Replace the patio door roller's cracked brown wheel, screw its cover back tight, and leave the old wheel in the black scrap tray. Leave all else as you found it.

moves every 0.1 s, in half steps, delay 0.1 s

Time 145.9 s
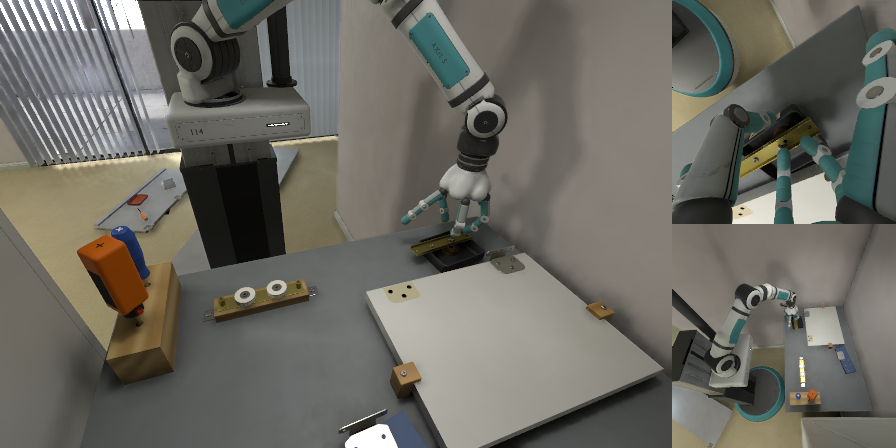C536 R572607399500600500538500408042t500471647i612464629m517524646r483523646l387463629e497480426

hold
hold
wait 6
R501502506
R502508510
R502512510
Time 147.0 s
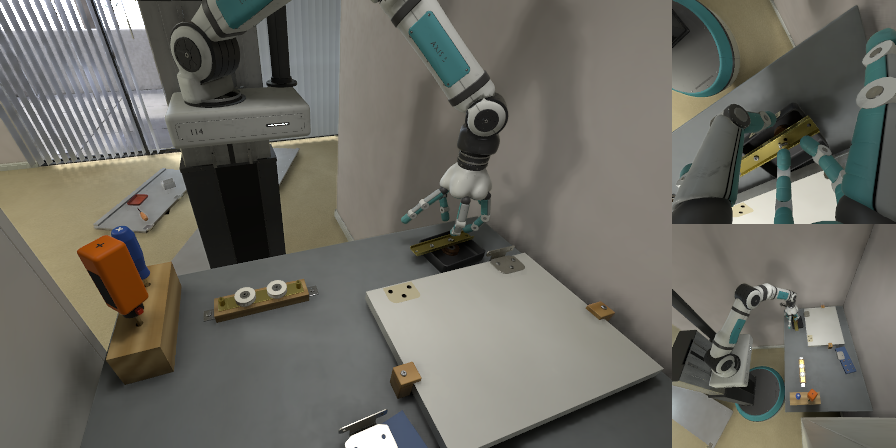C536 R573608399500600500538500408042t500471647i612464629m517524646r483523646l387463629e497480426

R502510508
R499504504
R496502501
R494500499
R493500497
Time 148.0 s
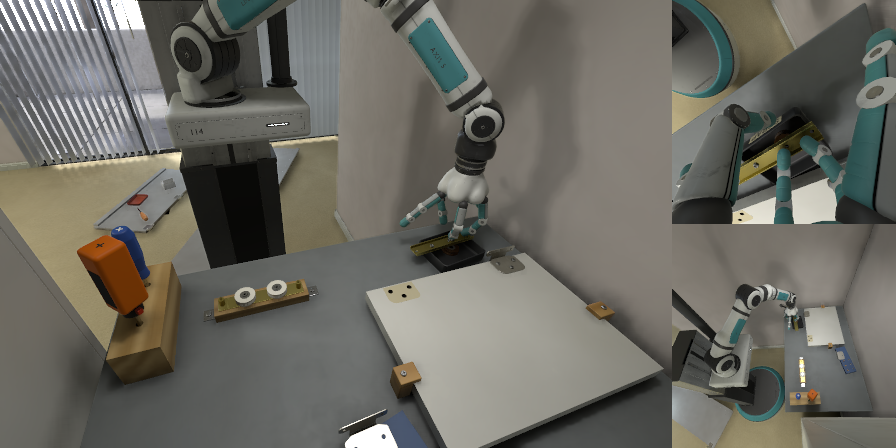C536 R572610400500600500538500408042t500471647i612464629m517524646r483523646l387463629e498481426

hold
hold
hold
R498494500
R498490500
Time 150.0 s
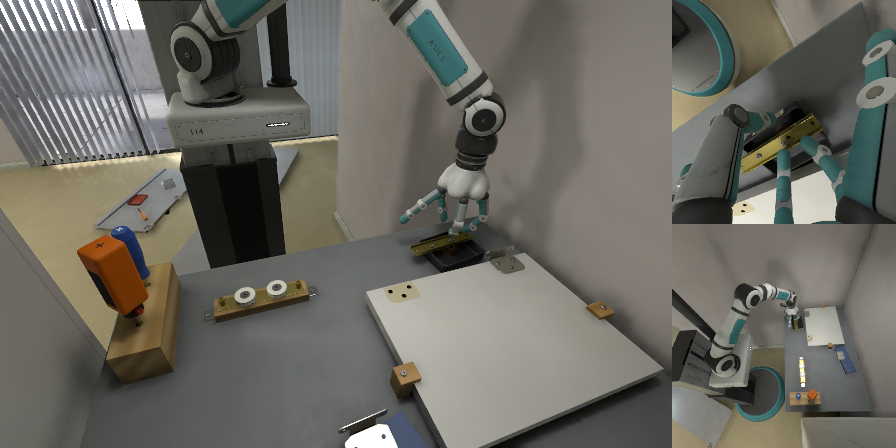C536 R571607398500600500538500408042t500471647i612464629m517524646r483523646l387463629e497479426

R493510497
R496506499
R498502500
R498500502
R497500505
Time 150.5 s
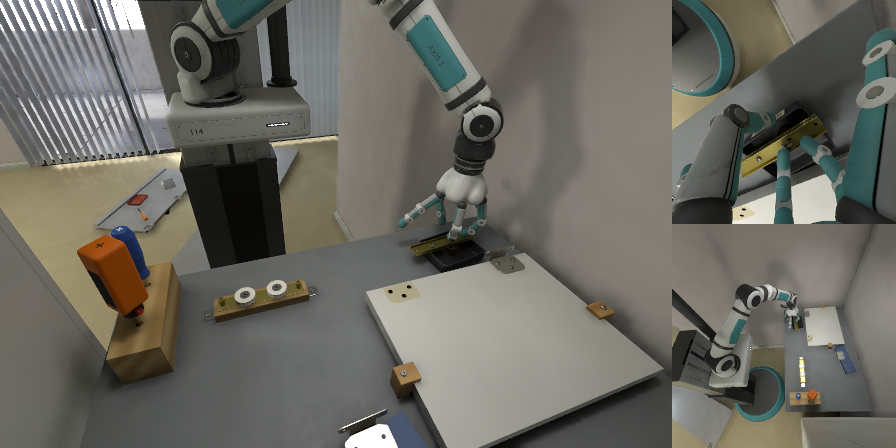C536 R570609398500600500538500408042t500471647i612464629m517524646r483523646l387463629e497480425

R497500507r500501501
R497500507
R497500505
hold
hold
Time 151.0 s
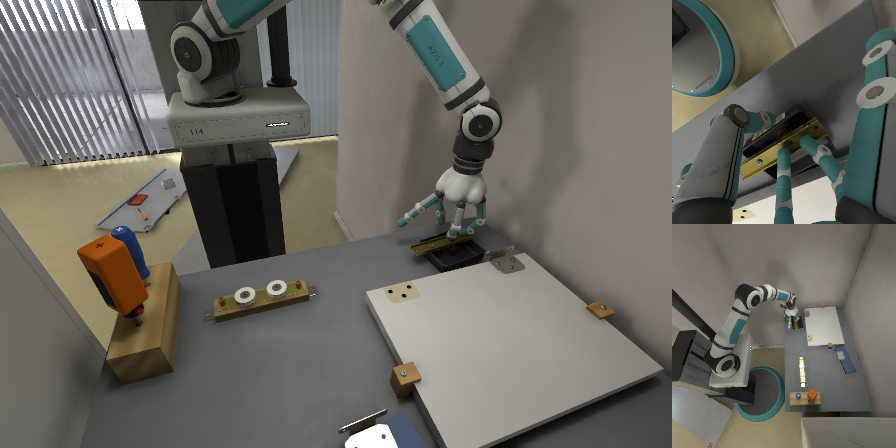C536 R570610399500600500538500408041t500471647i612464629m517524646r484523646l387463629e497480426

hold
Rr499502502
hold
hold
R497500505r498503501
R497500507
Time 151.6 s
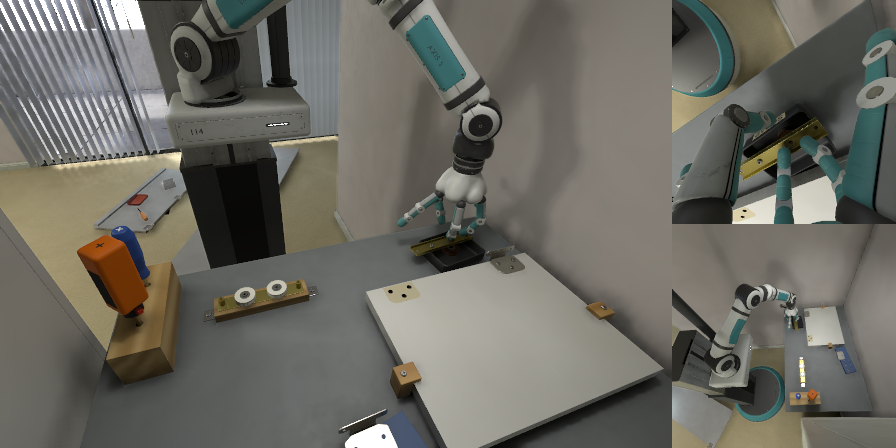C536 R570609399500600500538500408041t500471647i612464629m517524646r484522647l387463629e497480426

R497500507
R497498507
Rr500500499
Rr501499499
hold
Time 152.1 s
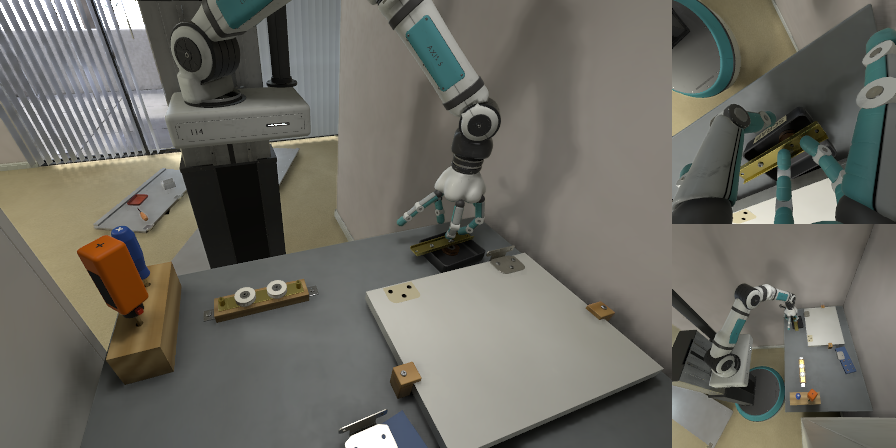C536 R570610400500600500538500408043t500471647i612464629m517524646r482525647l387463629e497480427

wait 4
R496494501
R496488499
R500484490
R503482483
R502488487
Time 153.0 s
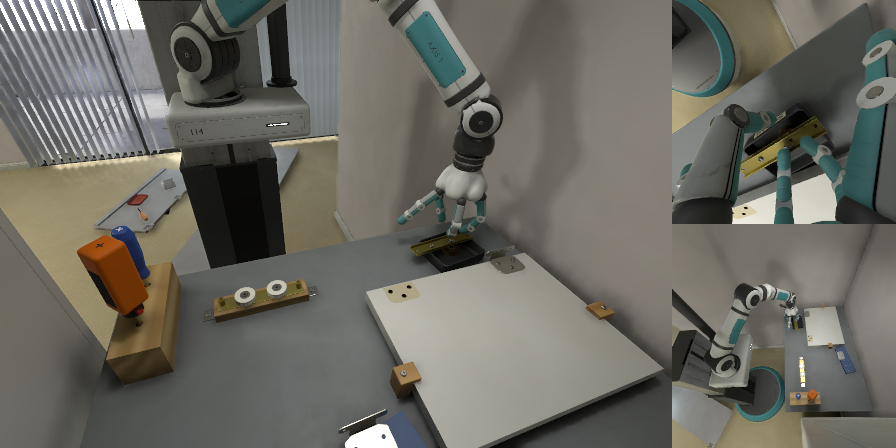C536 R571608399500600500538500408042t500471647i612464629m517524646r483524647l387463629e497479426

R499494496
hold
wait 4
R499504496
R503508493
R503510495
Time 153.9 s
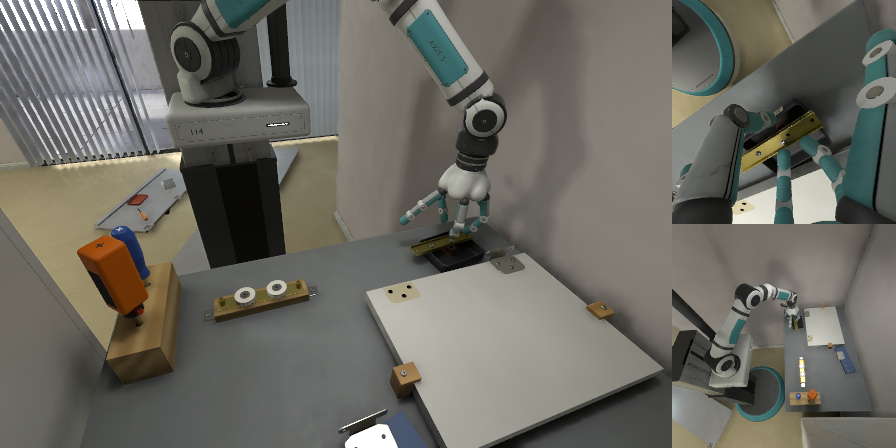C536 R571607397500600500538500408042t500471647i612464629m517524646r483524647l387463629e497480425

R500508498
R498504500500500500500
R496502503
hold
R497500505
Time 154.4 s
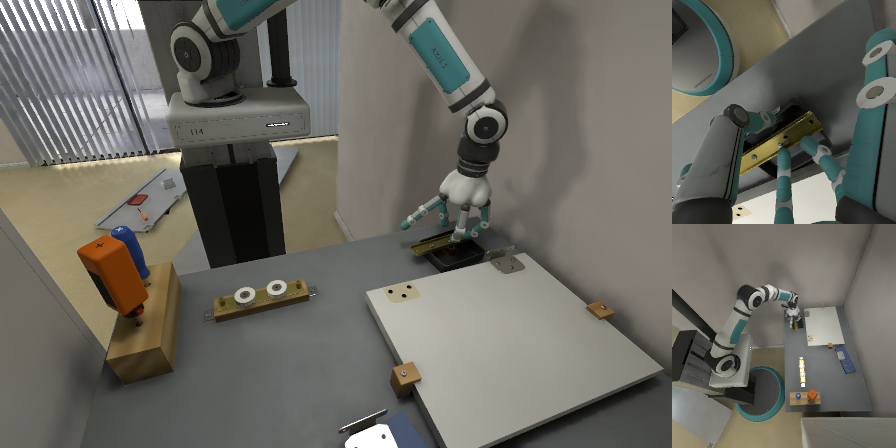C536 R572610396500600500538500408042t500471647i612464629m517524646r483524647l387463629e498482425

R497500505
R497500505r500499500
R497500505
hold
hold
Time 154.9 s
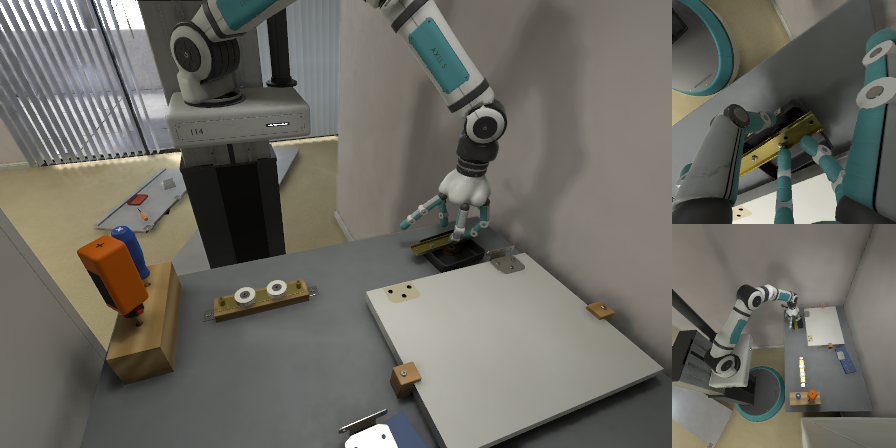C536 R572610397500600500538500408042t500471647i612464629m517523646r483524646l387463629e498482425

hold
Rr499499501
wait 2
R494498503
R495498505
hold
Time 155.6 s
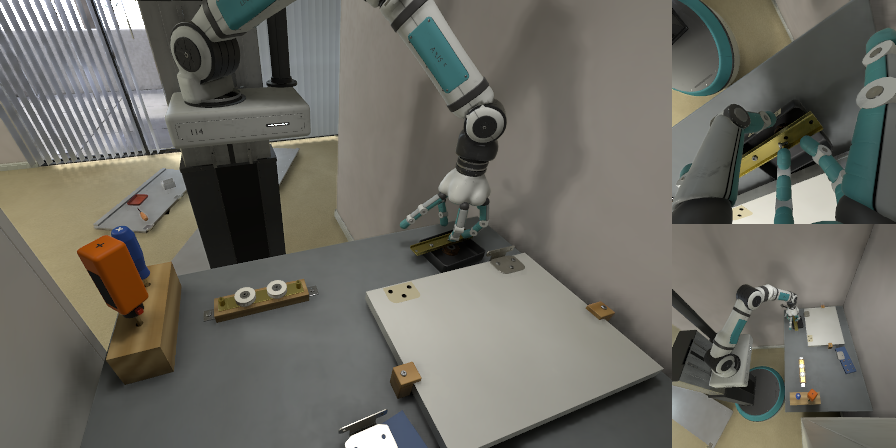C536 R571610397500600500538500408042t500471647i612464629m517523646r483523647l387463629e498481425

R497498505
R495500505
Rr501500499
hold
hold
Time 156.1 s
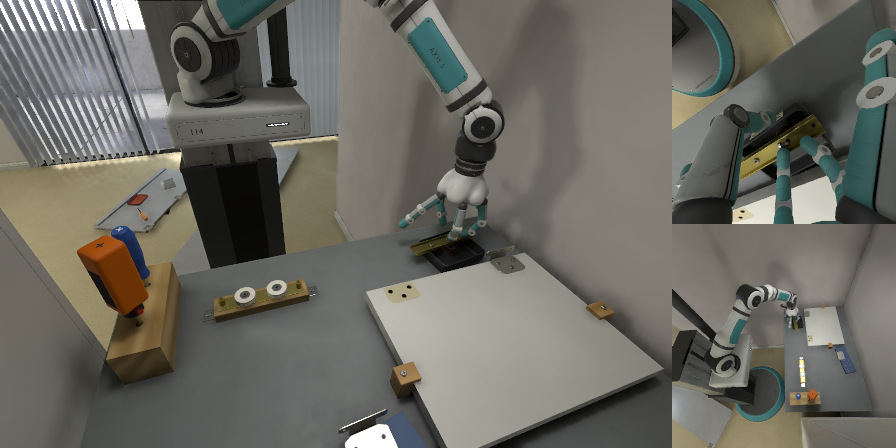C536 R571610398500600500538500408042t500471647i612464629m517523646r483523647l387463629e498481425

Rr500501500
hold
hold
R498492502
R496490501
R490490502
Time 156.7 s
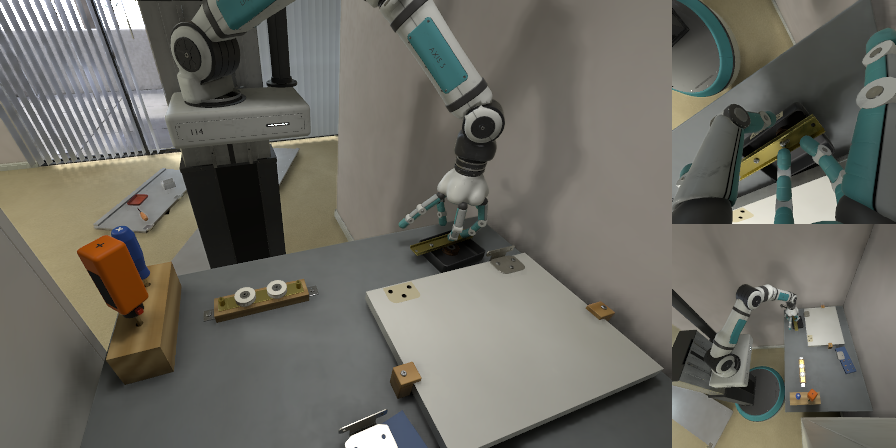C536 R571610398500600500538500408042t500471647i612464629m517523646r483523646l387463629e498481426

R482492503
R481496506
R481504506
R488506502
R494508501
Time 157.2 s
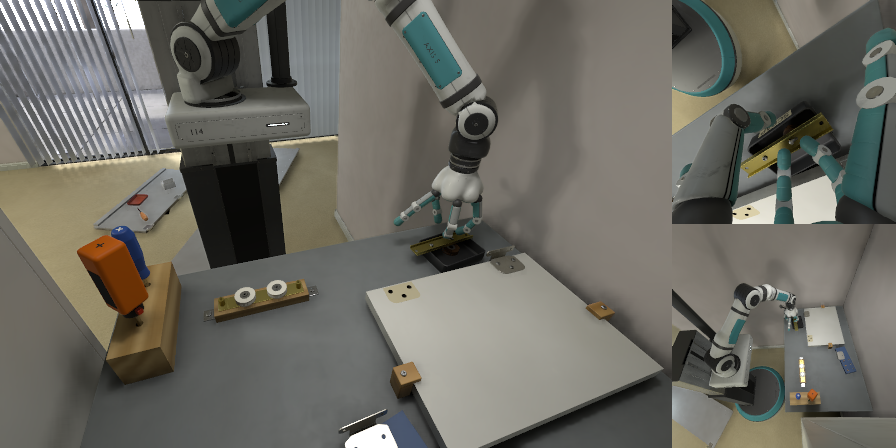C536 R568609399500600500538500408042t500471647i612464629m517523646r483523646l387463629e496478426

R498506502
R498504502
R500502502
R500500502
R501498504
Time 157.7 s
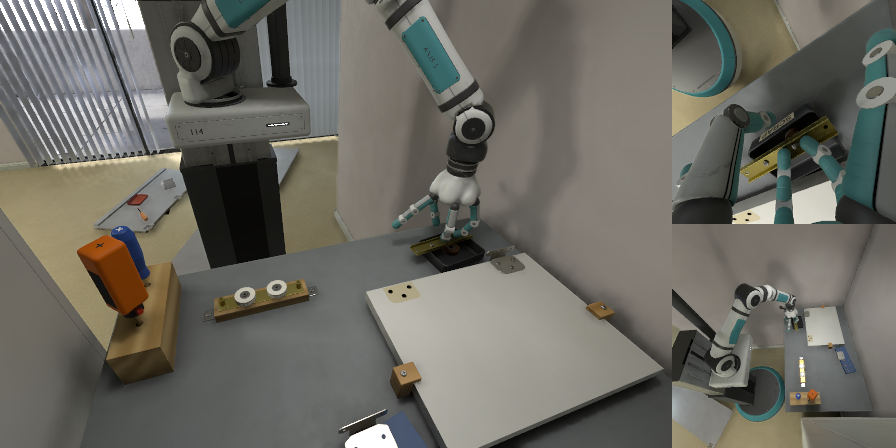C536 R568611399500600500538500408042t500471647i612464629m517523646r483523646l387463629e497479426

R501498504
R503498504
hold
hold
hold
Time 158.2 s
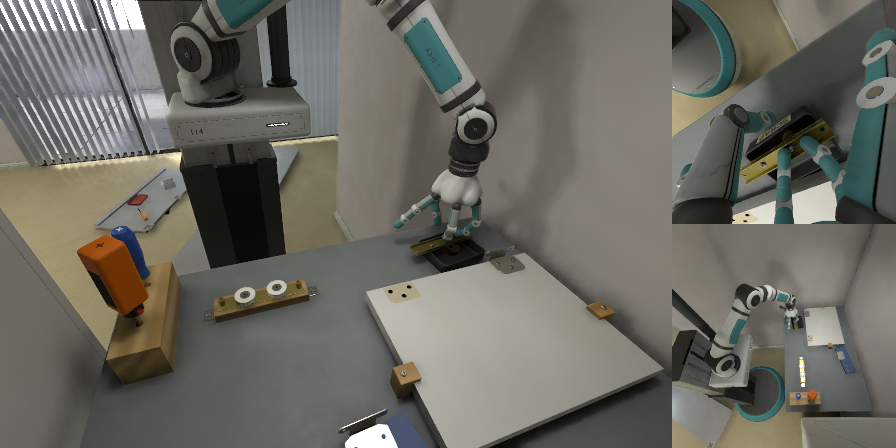C536 R569611400500600500538500408042t500471647i612464629m517523646r483523646l387463629e497480426

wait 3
R500496502
R503494504
hold
R500494502
R502494502
R502494502
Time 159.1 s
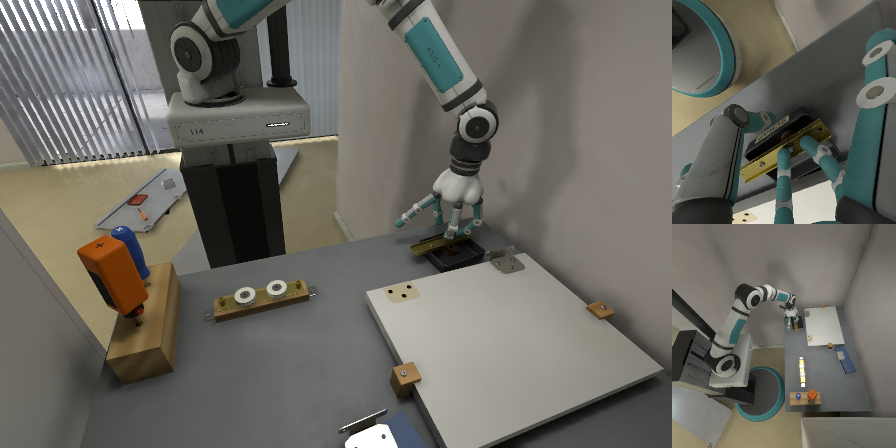C536 R569610400500600500538500408042t500471647i612464629m517523646r483523646l387463629e497480426

R500496502
R500496502
R502496502
R502496502
R502496502
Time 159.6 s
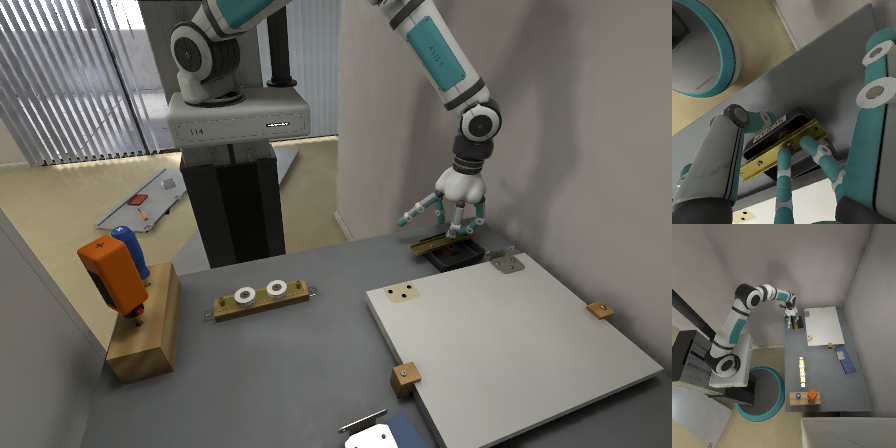C536 R571610400500600500538500408042t500471647i612464629m517523646r483523646l387463629e498480426

R502496502
hold
hold
hold
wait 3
R489496498500496500500
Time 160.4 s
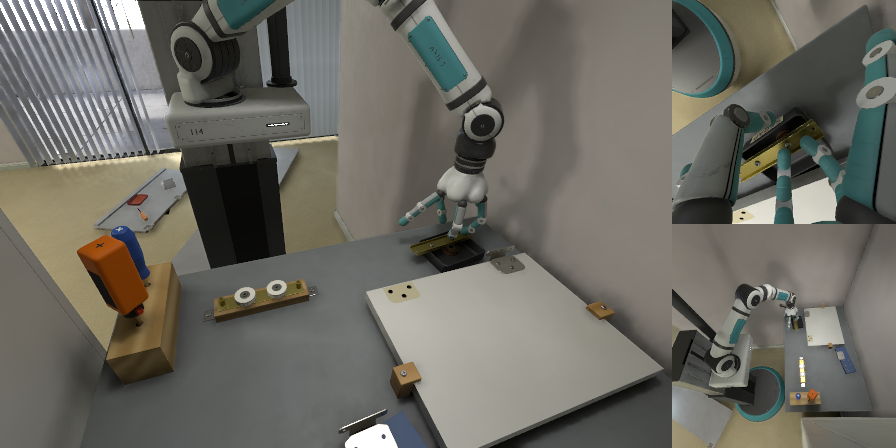C536 R571610400500600500538500408042t500471647i612464629m517523646r483523646l387463629e498481426

R478494494500494500500
R467494488
R458496484
R462500485
R473504489
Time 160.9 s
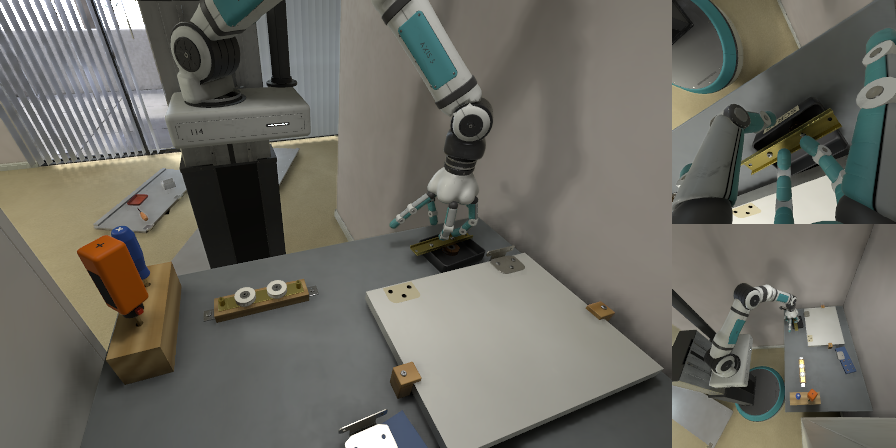C536 R564609397500600500541500409042t500471647i612464629m517523646r483523646l387463629e495477425

R488506492
R497506494
R501504494
R500500492
R502498491
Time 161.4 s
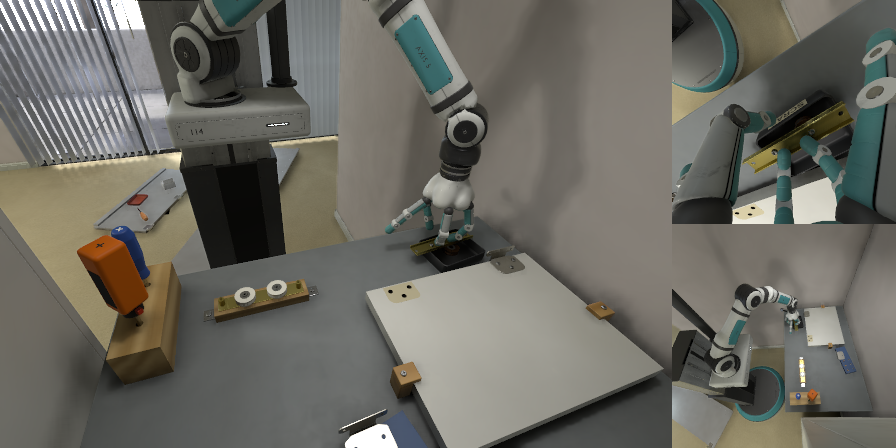C536 R563611395500600500541500409042t500471647i612464629m517523646r483523646l387463629e495477423

R502496491
R502496491
R501496494
R500490498
R498484500
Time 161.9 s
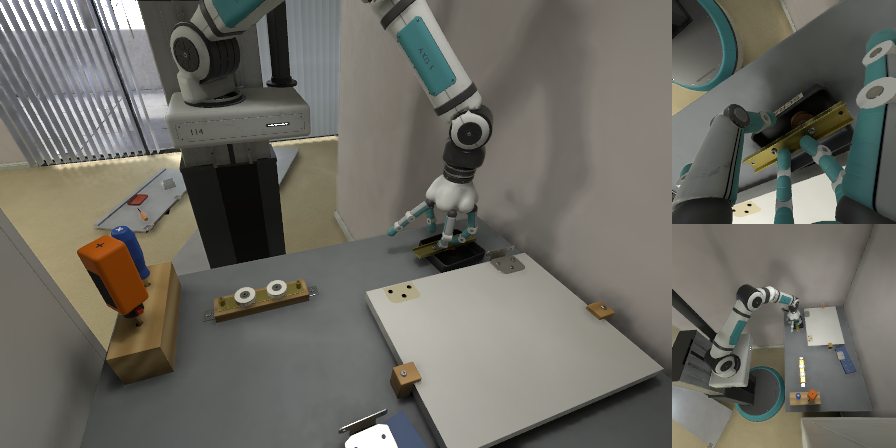C536 R564611392499600500541500409042t500471647i612464629m517523646r483523646l387463629e495479422

R502480491
R508480480
R508484476
R505490483
R502494491
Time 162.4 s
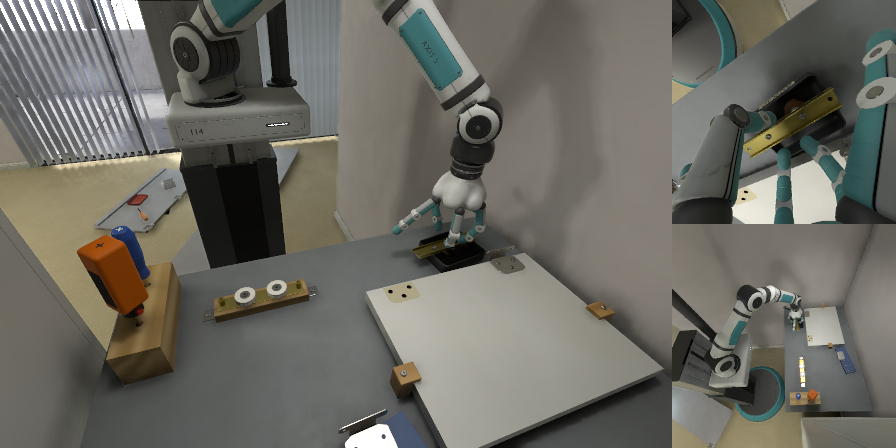C536 R566606388500600500541500409042t500471647i612464629m517523646r483523646l387463629e494478421

hold
hold
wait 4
R496504503
R496512503500500498500
R498520502
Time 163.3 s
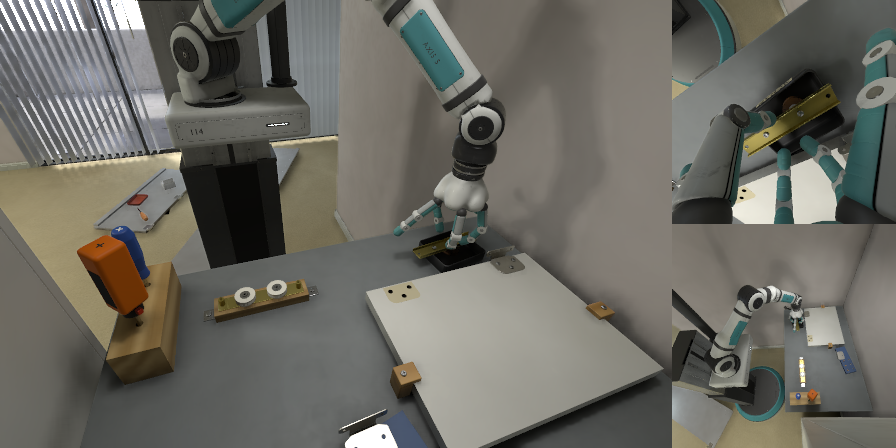C536 R566607388500600500541500409042t500471647i612464629m517523646r483523646l387463629e494479421

R498526502
R498524502
R498514500
R496506501
hold
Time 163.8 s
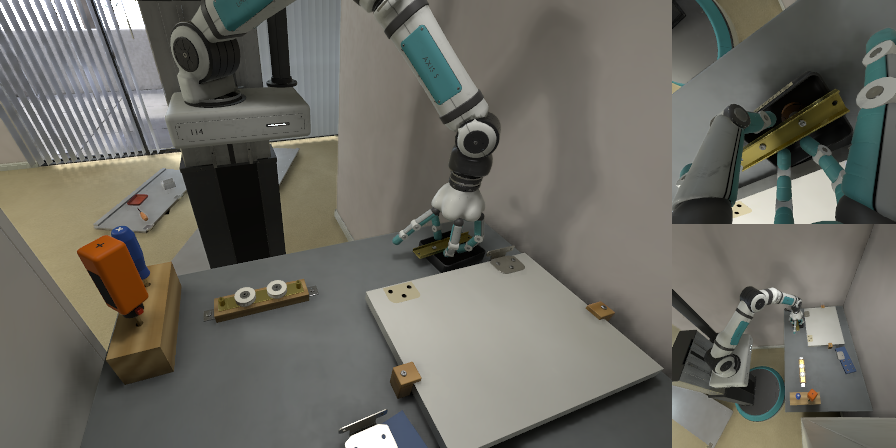C536 R566613388500600500541500409042t500471647i612464629m517523646r483523646l387463629e496482420

hold
Rt500502500r501499500
Rt500506500m497497501r503496500
Rt500509500m495494501r505493500
Rt500505500m494491500r504494500
Rt500505500m497495500
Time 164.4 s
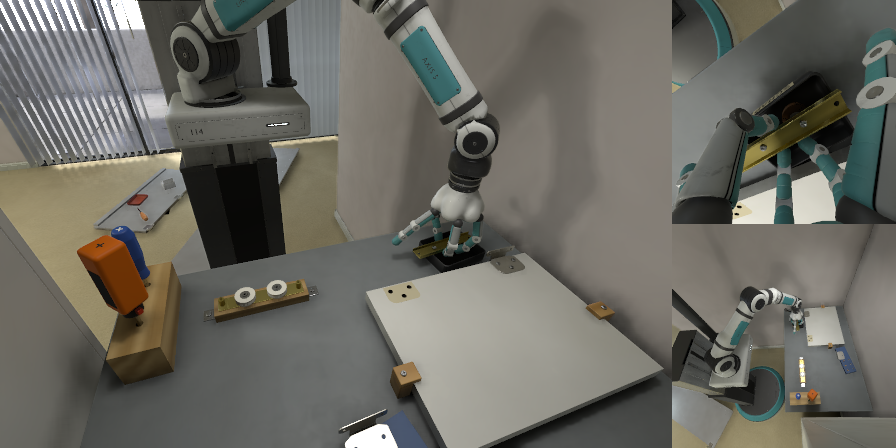C536 R566613388500600500541500409032t500477647i612464629m515520647r486520647l387463629e496482420

Rt500502499m499498499r501499499
Rt500509496i498500502m497496497r503495497l502501502
Rt500514492i496501504m494491494r506491494l505502505
Rt500517491i494502505m492488493r507488493l506502505
Ri494502505l506502505
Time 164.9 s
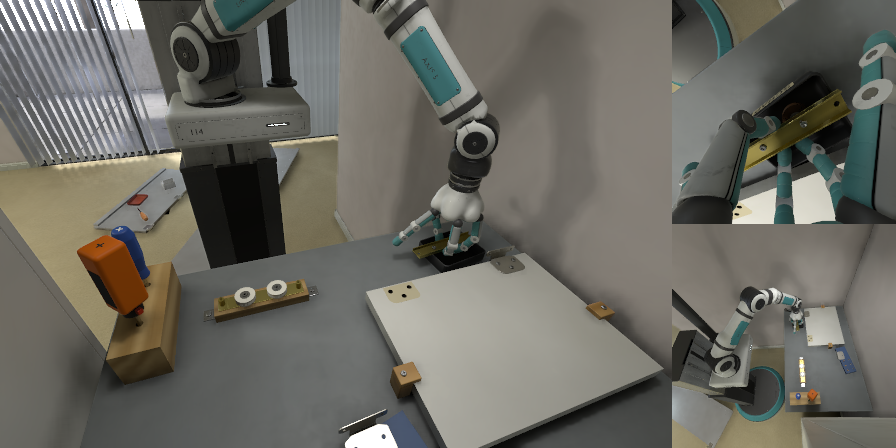C536 R566613388500600500541500409027t500479646i610464631m512518647r488518646l390464632e496482420

Rt500515492i494502505m494488494l506502505
Ri494502505l506502505
Ri494502504m495488494l506502504
R498494500i494502504r505488494l506502504
R498490500i494502504l507502504
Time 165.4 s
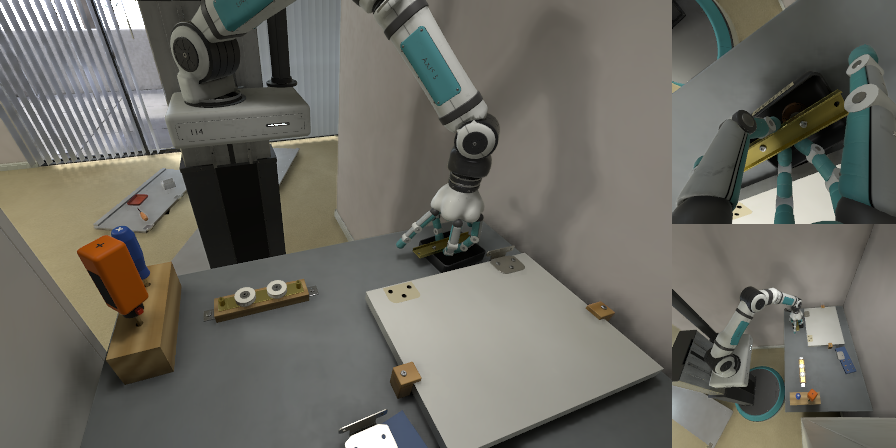C536 R566613388500600500541500409026t500479646i601467639m511518646r488518646l399468639e496482420

R498484502i493502504l507502504
R496482503
R496482503m496488494l506502503
R498486500i496501502
hold
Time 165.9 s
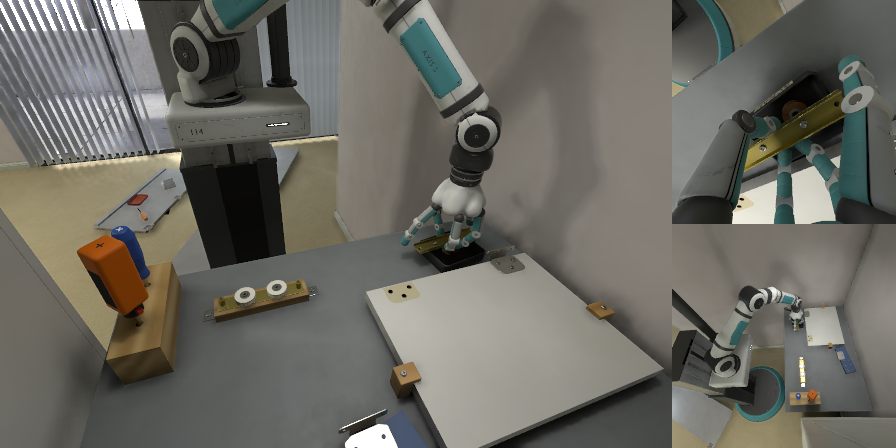C536 R566610388500600500541500409026t500479646i593470643m512518646r488518646l408470644e495480420

Ri496501502m496487494r504487494l502501501
hold
hold
R496488501
R494478499
R481474496500502500500
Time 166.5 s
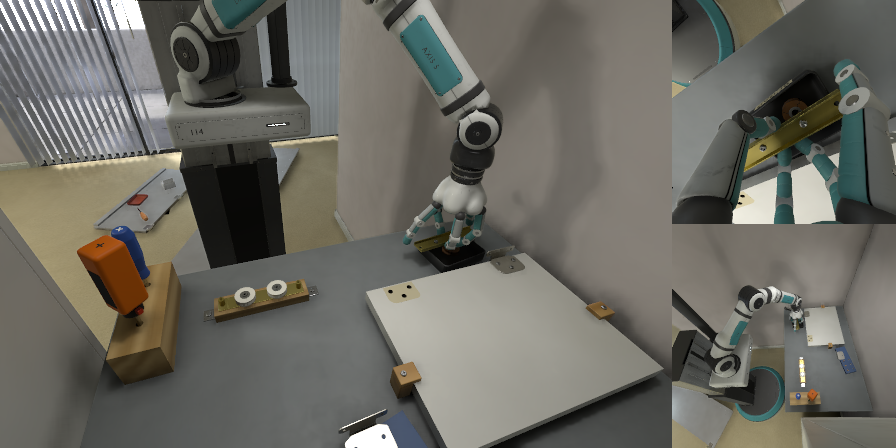C536 R566608388500600500541500409026t500479646i589471645m512518646r488518646l410471645e495480420

R464476491
R441482479
R421490469500502500500
R401496464500504500500m497487494r503487495
R388496461500504500500
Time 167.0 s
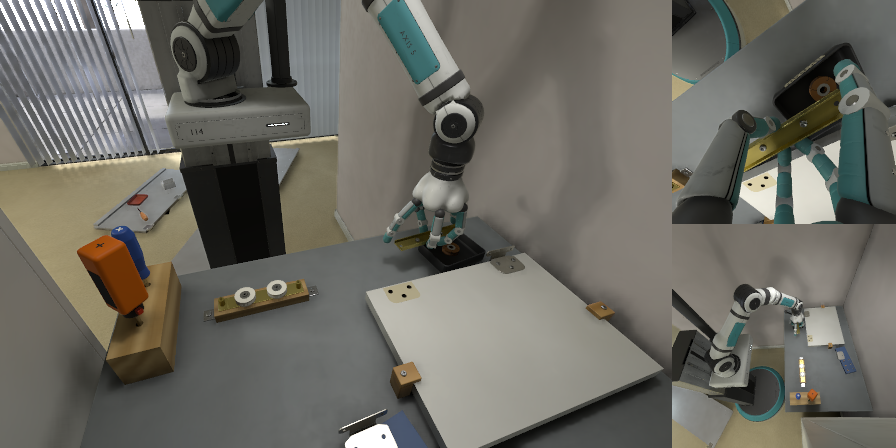C536 R551604382501600500539500408026t500479646i589471645m512518646r488518646l410471645e488472419

R382496458
R381496456500504502500
R383496456
R384496458498504500500
R382496458498504500500
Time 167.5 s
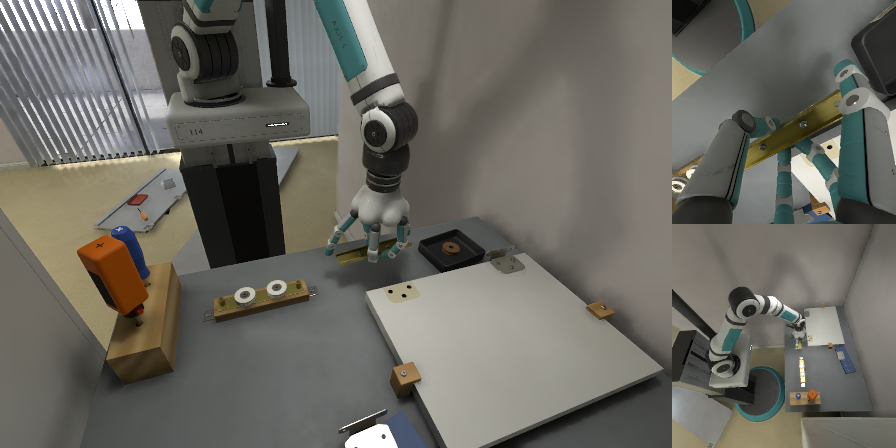C536 R520604370501600500536500407026t500479646i589471645m512518646r488517646l410471645e473462413

R382496458500504502500
R384496458500504502500m498487494r502487494
R384496458
R386496459498504500500
R393496462
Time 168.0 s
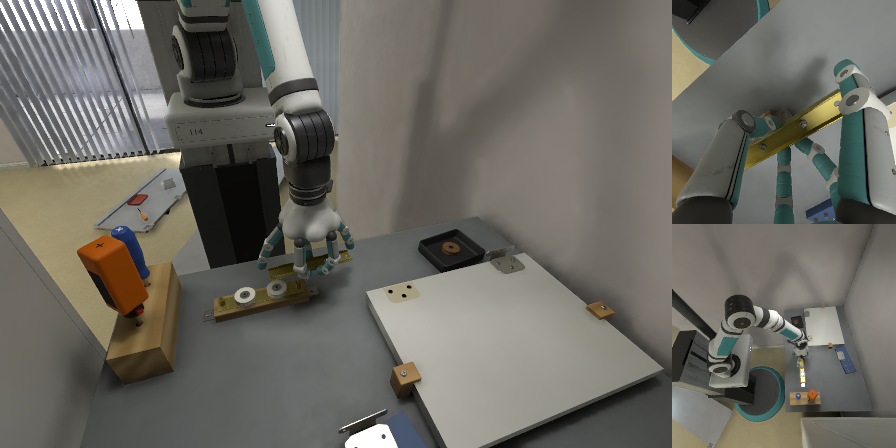C536 R488603358501600500533500406026t500479647i589471645m512517646r488517646l410471645e458457407

R410496467500502502500
R430498473500502502500
R454506483
R472514491
R487516496
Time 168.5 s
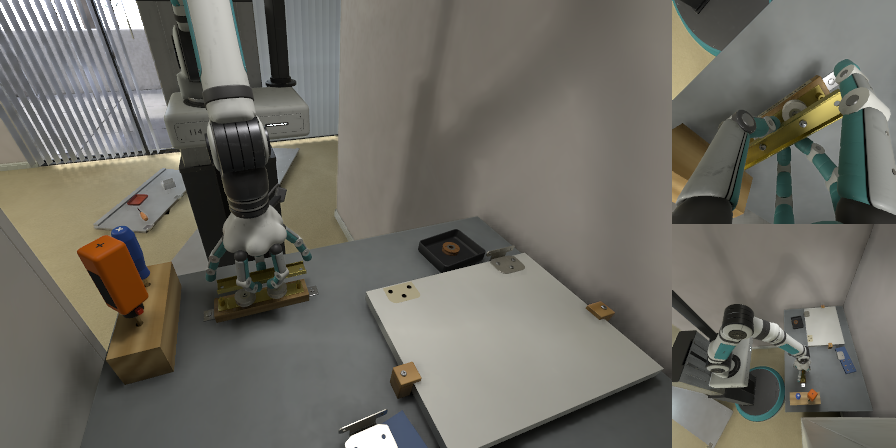C536 R469605351501600500531500405026t500479647i589471645m512517646r488517646l410471645e447456403

R494516499
hold
hold
hold
Rt500516491m498487495r502486494
hold
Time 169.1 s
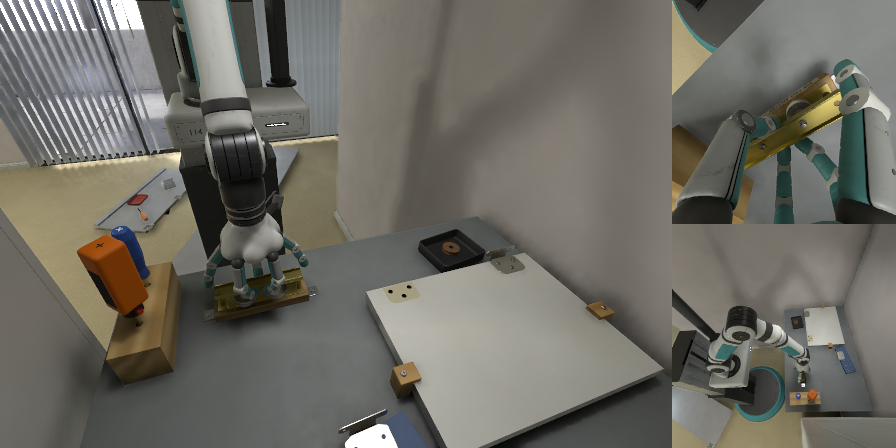C536 R468607351500600500531500405026t500479647i589471645m512517646r488517646l410471645e448458401

hold
R498498500
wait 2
R498500500
R500500498498500502500
hold
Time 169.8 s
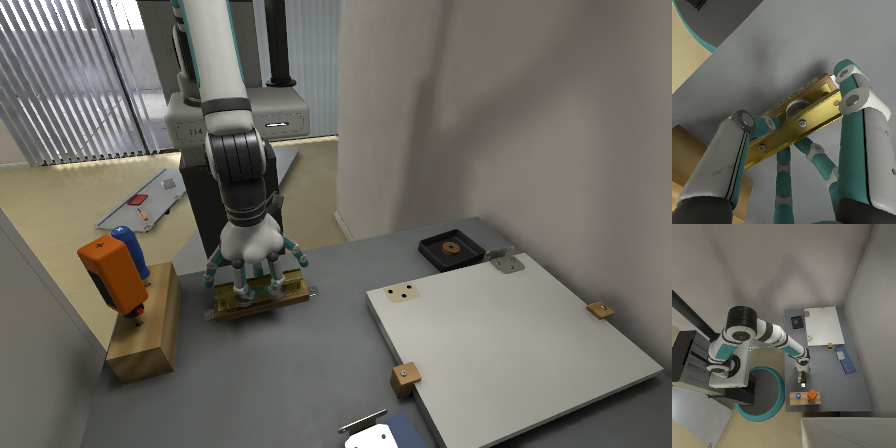C536 R468608351500600500531500405026t500478647i589471645m512517646r487517646l410471645e448458400

hold
Rm499488495r501487494
hold
hold
R496500503
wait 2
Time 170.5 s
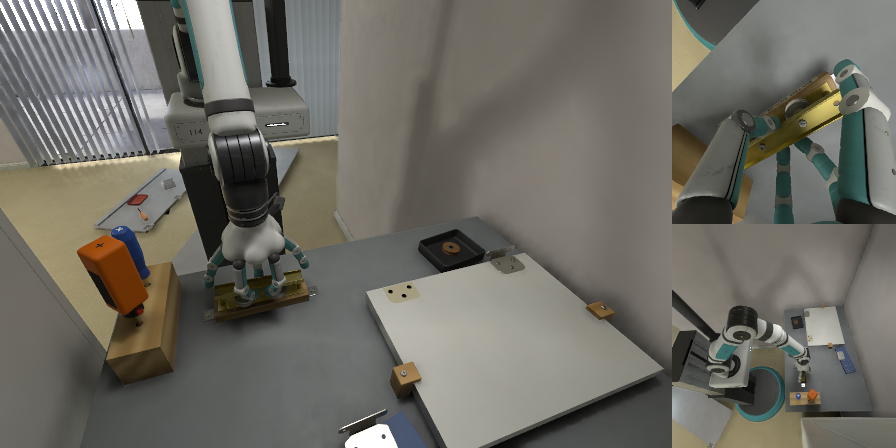C536 R468608350499600499531500405026t500478647i589471645m512517646r487516646l410471645e448458400

hold
hold
Rt499517491m500488495
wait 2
R498500502
hold
R498500502500498500500
hold
R498498500
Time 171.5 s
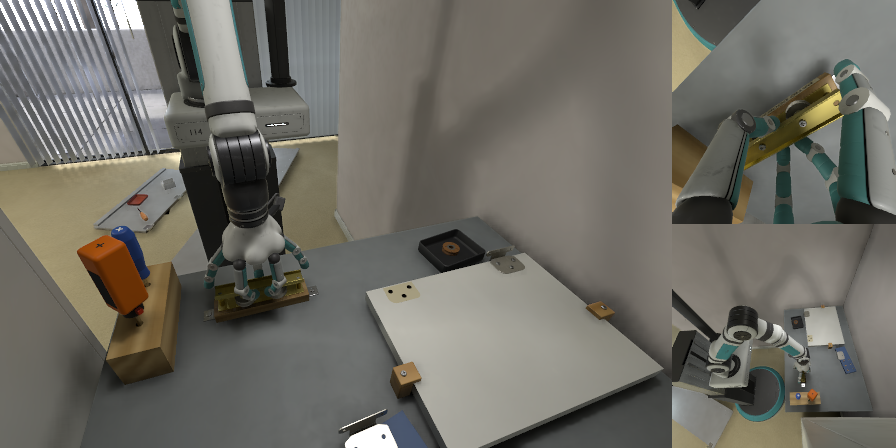C536 R468608351499600500531500405026t500478647i589471645m512517646r487516646l410471645e448459400

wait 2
R498496500
R498496500500502498500
hold
R496498501500500500500
hold
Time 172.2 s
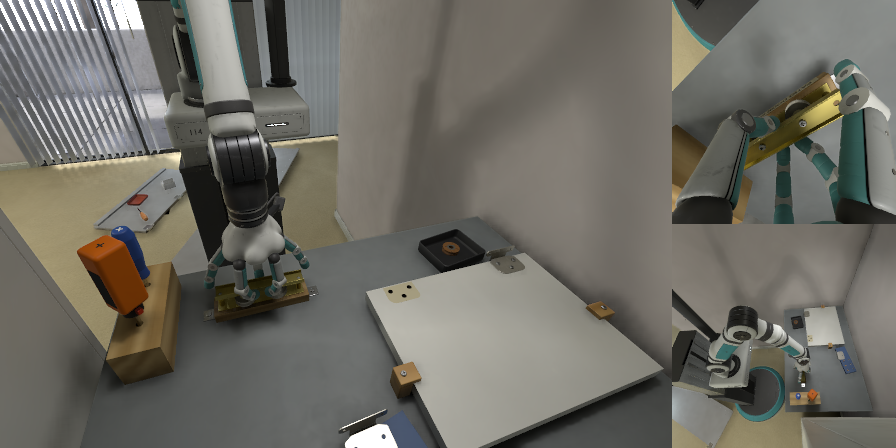C536 R468608350500600499531500405026t500478647i589471645m512517646r487516646l410471645e448459400

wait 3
Rt499518490m501488495r501488495
hold
hold
R496500503
hold
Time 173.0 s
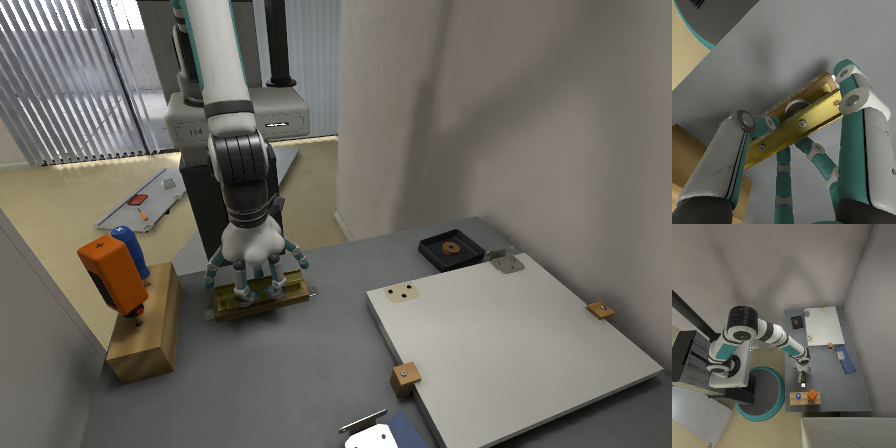C536 R468608350499600499531500405026t500478647i589471645m513517646r487516646l410471645e448459400

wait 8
R498496502
hold
R498496500
hold
hold
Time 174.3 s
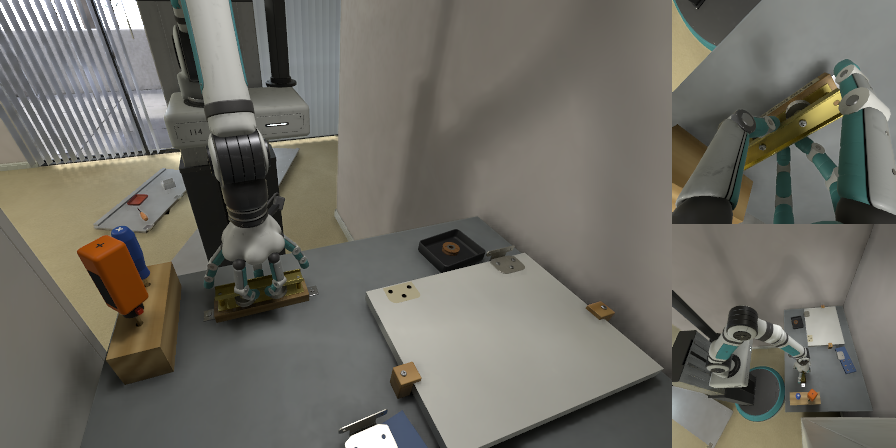C536 R468608351499600499531500405026t500478647i589471645m513517646r487516646l410471645e448459400

hold
hold
hold
R498500500
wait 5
R498496502
hold
hold
